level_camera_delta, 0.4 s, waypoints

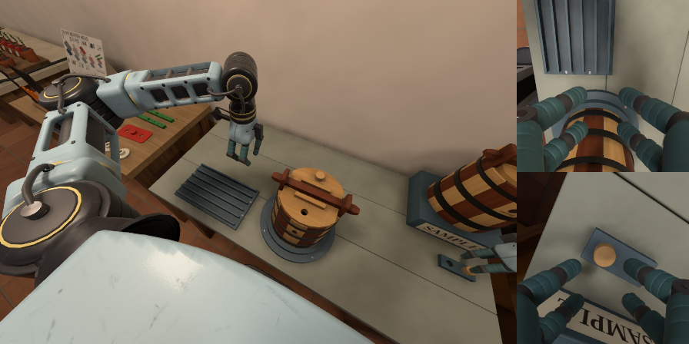R 651 570 70, 0 100 0, -100 0 -2, 36, tips 19 -27 131, 19 26 131, -19 26 131, -19 -26 131. L -35 385 331, 0 100 1, 48 0 88, 27, tips 18 22 131, 19 -22 131, -19 -22 131, -19 22 131. Base. Head 28 55. Camera 635, 0 82 57, 100 0 0

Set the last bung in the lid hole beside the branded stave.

R497530502500500500485t500511500i500494500m500489500r500511500 L500500500500500500499t500500500i500501500m500500500r500500500 B500500500
